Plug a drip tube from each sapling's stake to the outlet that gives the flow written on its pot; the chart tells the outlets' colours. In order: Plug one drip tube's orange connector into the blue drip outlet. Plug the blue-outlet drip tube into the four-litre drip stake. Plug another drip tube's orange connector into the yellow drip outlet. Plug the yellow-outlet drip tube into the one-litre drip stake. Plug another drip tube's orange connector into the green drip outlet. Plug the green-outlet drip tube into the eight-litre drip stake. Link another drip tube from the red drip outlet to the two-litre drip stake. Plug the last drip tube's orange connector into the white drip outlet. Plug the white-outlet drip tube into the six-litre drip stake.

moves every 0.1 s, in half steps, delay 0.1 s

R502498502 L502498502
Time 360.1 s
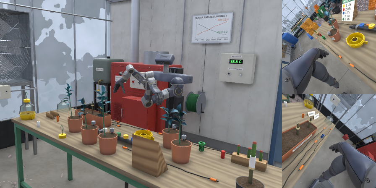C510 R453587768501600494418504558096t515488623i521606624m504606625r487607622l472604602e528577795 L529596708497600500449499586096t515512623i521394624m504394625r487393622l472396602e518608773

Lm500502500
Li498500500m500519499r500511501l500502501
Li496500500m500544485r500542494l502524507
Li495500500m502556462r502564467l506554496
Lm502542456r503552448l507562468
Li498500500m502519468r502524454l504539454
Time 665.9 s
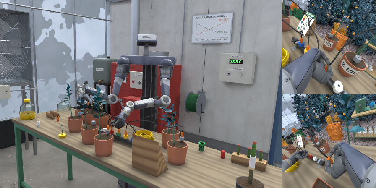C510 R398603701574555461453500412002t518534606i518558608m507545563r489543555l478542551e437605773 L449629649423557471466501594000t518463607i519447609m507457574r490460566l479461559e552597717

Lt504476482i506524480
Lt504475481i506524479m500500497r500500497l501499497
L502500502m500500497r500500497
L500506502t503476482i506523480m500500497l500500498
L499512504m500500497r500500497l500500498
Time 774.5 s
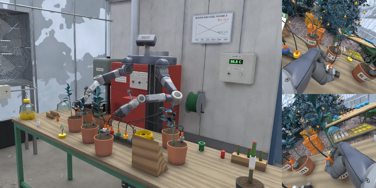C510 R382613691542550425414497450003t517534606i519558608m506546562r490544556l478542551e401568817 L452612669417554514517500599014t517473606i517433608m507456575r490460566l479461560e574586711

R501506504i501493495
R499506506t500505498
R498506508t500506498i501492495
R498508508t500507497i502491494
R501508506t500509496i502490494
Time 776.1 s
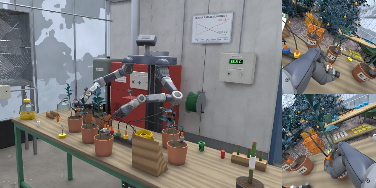C510 R381615693542550424414497450002t519534606i519558607m506545563r490543556l478542551e403573818 L452612669417554514517500599014t517473606i517433608m507456575r490460566l479461560e574586710

R502500500
R502498502
hold
hold
Rt500520488i504482488m500500499
Rt500507497i501493497m500500499
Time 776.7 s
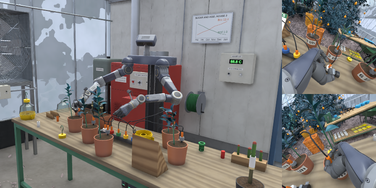C510 R381614692543550425414498449002t519534607i519558607m506545563r490544556l478542551e402572818 L452612669417554514517500599014t517473606i517433608m507456575r490460566l479461560e574586710

R502498500t500499500i500501500m500500501
Rt500498500i500502500m500500501
Rt500496501i500504500
Rt500495501i500504500
Rt499494500i499506500m500499504r500498504l501498502
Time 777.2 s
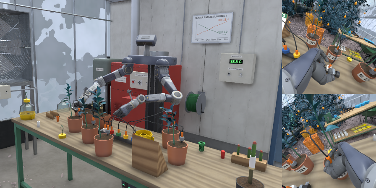C510 R381615692543550425414498449008t519530607i518561607m506545564r490544556l478542551e402572817 L452612669417554514517500599014t517473606i517433608m507456575r490460566l479461560e574586710

R504498503t499497499m500499507r500499503l501497504
Rt499500499m500499507r500498506l500499504
Rm500500506r500499503l500499503
Rt499501500m500500504r500497504
Rr500498503l501500502
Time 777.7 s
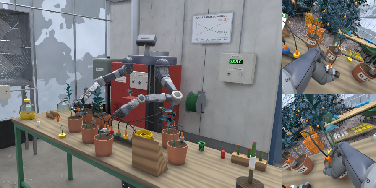C510 R381615692543550425414498449012t518528606i517566607m506543573r490541562l478539556e402572818 L452612669417554514517500599014t517473606i517433608m507456575r490460566l479461560e574586710

Rr500499503l501500502
hold
R502496502r500500502l500500502
R504486503r500501501
R505476505500500498500m500500501r500501501l500500502
R507472506502500498500
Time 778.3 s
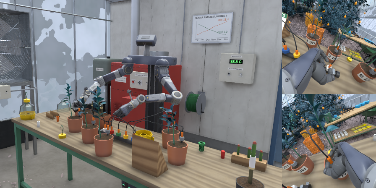C510 R382612693543550425414498449012t517528607i517566607m506543574r490540566l479539559e400569818 L452612669417554514517500599014t517473606i517433608m507456575r490460566l479461560e574586711

R505474505502500498500
R503484505
hold
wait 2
R502496500t500505500i500495501
R500496500500502498500
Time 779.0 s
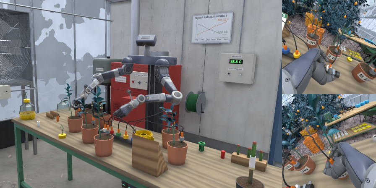C510 R382609693544551426414500449011t517528607i517566607m506543574r490540566l479539560e398563818 L452612669417554514517500599014t517473606i517433608m507456575r490460566l479461560e574586710

hold
Rt500502500i501494500
Ri501494500
Rt500502500i501494500
Rt500503500i501494499
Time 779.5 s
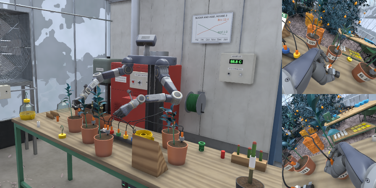C510 R382609693543550425413501450002t517533607i519557609m506543574r490540566l479539560e398562818 L452612669417554514517500599014t517473606i517433608m507456575r490460566l479461560e574586711

Rt500503500i500494499
Rt500503500i500494499
Rt500503500i501495499
Rt500504499i501495498
Rt500506499i500498499
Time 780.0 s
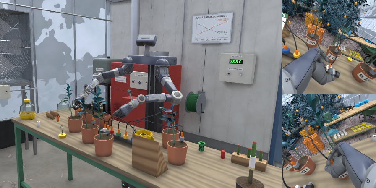C510 R382609693543550425413501450000t517536608i519552609m506543574r490540566l479539560e398562818 L452612669417554514517500599014t517473606i517433608m507456575r490460566l479461560e574586711

Rt501509495i502491494m500500499r500500499l500500499
Rt502518488i504483486m500500497r500500497l500500497
Rt504526479i506475477l501500497
Rm500500497r500500497
R504502503m500500497r500500497l501501498e503504496
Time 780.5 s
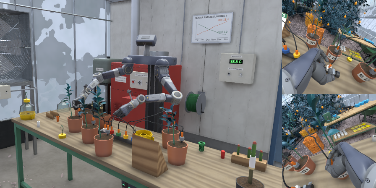C510 R382609693543550425413501450000t518538607i519552609m507543572r490540563l479539557e398562818 L452612669417554514517500599014t517473606i517433608m507456575r490460566l479461560e574586711

R505506507m500500497l501500498e502510498
R505510507t504525481i506475478m500500497r500500497l500500498e504516499
R503514505m500500497r500500497l500500498e506520499
R501516504m500500497l500500498e507518497
Rm500500497r500501497l500501498e505514497
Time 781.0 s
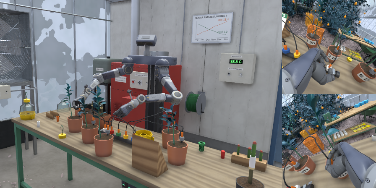C510 R382609693543550425413500450000t518538606i519553608m507543567r490540559l479540554e398563818 L452612669417554514517500599014t517473606i517433608m507456575r490460566l479461560e574586710

Rm500500497l500501498
hold
R504514503m500501498r499501499l500501499
R504512501
R504510501m500501499r499501499
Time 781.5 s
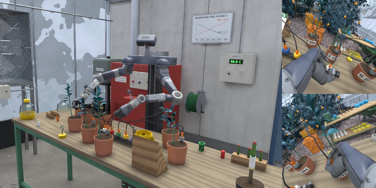C510 R382610693543550425413500450000t518538606i519553608m507544563r490541557l478541551e398563818 L452612669417554514517500599014t517473606i517433608m507456575r490460566l479461560e574586710

R502508500r500502499
R502508498
hold
hold
R502516502
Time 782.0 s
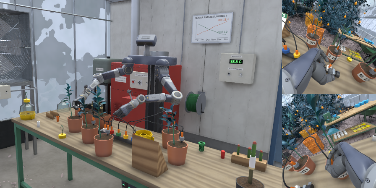C510 R382610693543550425413500450000t518538606i519553608m507545563r490543556l478541551e398563817 L452612669417554514517500599014t517473606i517433608m507456575r490460566l479461560e574586710

R502526502
R503542505
R505558505i506475479
R503554505t503523483i505477481
R503548507t502521487i504479485
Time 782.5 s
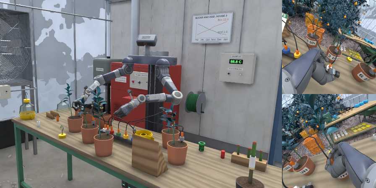C510 R382612692542549424413499451000t519538605i520552607m507545563r490543556l478541551e401570817 L453612669417554514517500599014t517473606i517433608m507456575r490460566l479461560e574586710

R501524504t502518490i504481488m500500501r500499501
R502500502t501516493i503484491m500500502l500500501
R502496502t501513494i503486492r500499502l500499502
Rt500511495i502489494m500500503r500499502
Rt501512494i503489493r500499503l501499502
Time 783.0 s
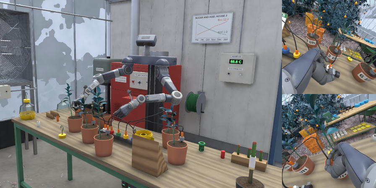C510 R381611692543551425413501450000t518537606i519551608m507545565r490542557l478541552e399564817 L451613669417554514517500599014t517473606i517433608m507456575r490460566l479461560e574586710

Ri503488492m500499502
R504502501t501513493
R502500500t500509495i502492494m500500502r500500501l500500501
R500498502t500500498i500504497m500500502r500499503l500500502e503504496
Rt499492500i498513499m500498504r500498504e503504496
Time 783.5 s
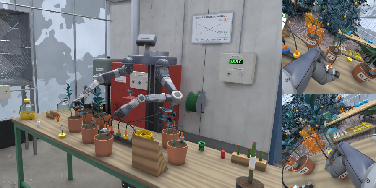C510 R381611693543551425413500450000t518537606i519552608m507544567r490541560l479540554e399565817 L452612669417554514517500599014t517473606i517433608m507456575r490460566l479461560e574586710

Rt499489502i498515500m500498504l501498503
Rt499489503i498512501m500499504r500500502l501498503
Rt499495500m499501504r500500502
R498494508t500499499i500501500
R495492515t500501499r500500502l500501501
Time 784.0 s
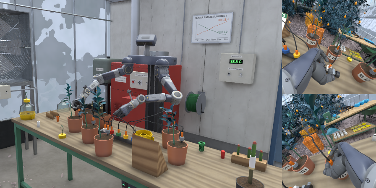C510 R381611693543550425413501450014t517526607i517567607m506543573r490540565l479538558e399565818 L452612669417554514517500599014t517473606i517433608m507456575r490460566l479461560e574586711

R489488522r500501501
R486484528m500501500l500501501
R489488522e497498516
Re499500504
R502498502
